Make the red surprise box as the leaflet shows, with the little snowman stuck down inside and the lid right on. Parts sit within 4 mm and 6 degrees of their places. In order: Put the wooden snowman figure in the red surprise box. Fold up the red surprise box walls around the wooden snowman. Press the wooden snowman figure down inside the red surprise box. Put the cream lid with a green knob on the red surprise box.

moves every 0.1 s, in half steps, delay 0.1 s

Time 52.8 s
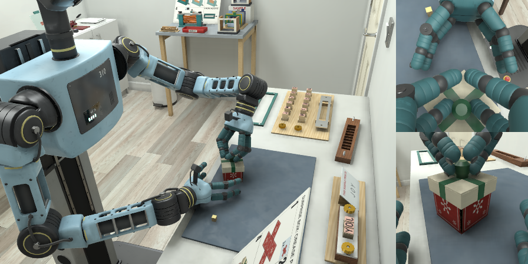C531 R505662450566518573574500433112t519434631i519566631m481566631r481434631e394650393 L513648459463581455424501564001t519510629i519492628m481484631r481516631e483622538

L498500499
hold
L498500499
hold
L498500499
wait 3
L498498499
hold
hold
L498500499
hold
Lt500503501i500496501m500505498r500495498
Lt500511502i500488503m500496500r500504500
Lt500516502i500482503m500490500r500510500
Lt500514501i500484502m500489500r500511500
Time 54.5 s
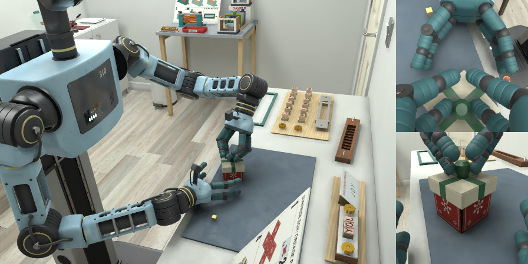C531 R505662450566518573574500433112t519434631i519566631m481566631r481434631e394650393 L513648459463581455424501564014t519516631i519486630m481482631r481518631e483622538

Lm500492500
Lr500504500
Lm500499500
hold
hold
R497492497 L496496500
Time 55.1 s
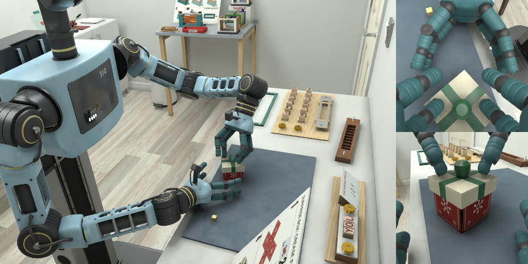C531 R505662450566518573574500433112t519434631i519566631m481566631r481434631e394650393 L513648459463581455424501564038t519527631i519473631m481473631r481527631e483622538

R494484493 L496492500501500498500
R488472487 L497478503
R483460483 L502462505t500506500i500494500m500494500r500506500
R478450479 L510446514t500516500i500484500m500484500r500516500
R477444476 L517436523
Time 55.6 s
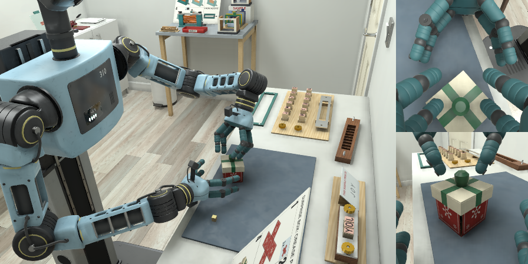C531 R502655447566518573574500433112t519434631i519566631m481566631r481434631e391650390 L514642460464582455423501564049t519533631i519468631m481468631r481532631e484620539

R479444477 L527428536e523454513
R480448480 L535424543e528436523
R484462486 L538426546e525434524
R489474490 L535432545e520440520
R493486495 L526448533e514452514
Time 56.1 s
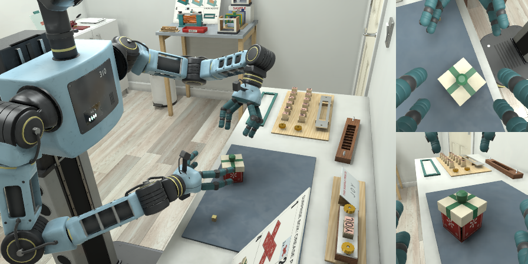C531 R498645443566518573574500433112t519434631i519566631m481566631r481434631e388648386 L521626469463581455424501564069t519543631i519457631m481457631r481543631e489608543

L517462523e510466508
L507480511e506482502
R498498499
hold
hold
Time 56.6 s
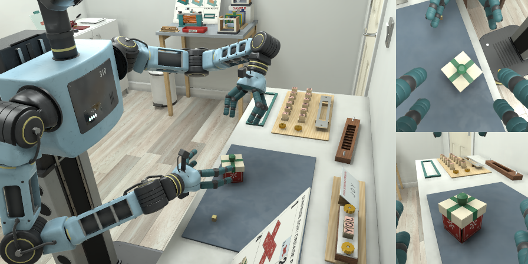C531 R498644443566518573574500433112t519434631i519566631m481566631r481434631e388648386 L524621472463581455424501564069t519543631i519457631m481457631r481543631e490603545

hold
hold
hold
hold
L498498499
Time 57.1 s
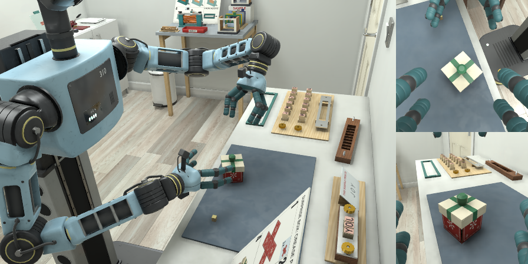C531 R498644443566518573574500433112t519434631i519566631m481566631r481434631e388648386 L524621472463581455424501564069t519543631i519457631m481457631r481543631e490603545

hold
hold
hold
hold
hold
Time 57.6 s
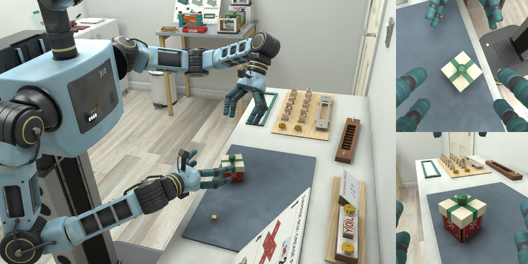C531 R498644443566518573574500433112t519434631i519566631m481566631r481434631e388648386 L524621472463581455424501564069t519543631i519457631m481457631r481543631e490603544

done
